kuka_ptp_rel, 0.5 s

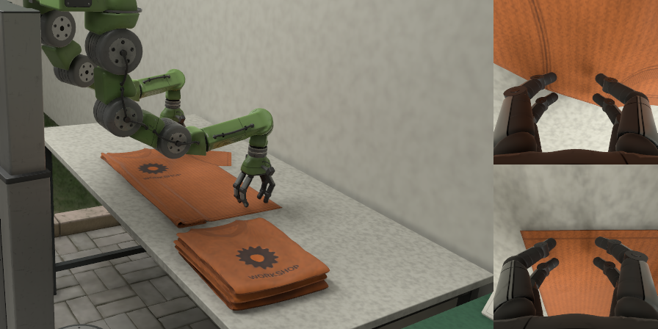R joints 5 4 45 50 137 123 -42, 553 -240 38, 0 0 -100, -99 11 0, 58, tips 18 -37 146, 18 37 147, -18 37 147, -18 -37 147. L joints 15 34 20 38 37 -112 15, 621 345 38, 0 0 -100, -99 11 0, 58, tips 19 37 146, 18 -37 146, -18 -37 146, -18 37 147. Torso joints 739. Base. Camera -613 -1524 775, 62 71 -34, 77 -64 8

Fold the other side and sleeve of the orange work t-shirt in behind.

R: PTP_REL {A1 -0.04, A2 1.19, A3 -3.30, A4 -0.47, A5 2.31, A6 -3.99, A7 2.34}
R: GRIP(58.4)
L: PTP_REL {A1 0.05, A2 1.66, A3 -3.28, A4 -1.61, A5 -2.29, A6 4.58, A7 -2.34}
L: GRIP(58.5)
